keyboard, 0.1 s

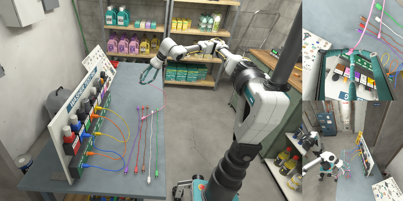R -24 568 1015, -50 86 0, -1 0 -100, 5, tips 0 -19 197, 2 2 199, -4 1 200. Base. Camera 783, 3 57 82, 100 -6 0

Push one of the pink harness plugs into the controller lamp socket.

> a16 f10 s15 z44 thumb 0 3 -1 index -2 -1 -2 middle 2 -1 -2
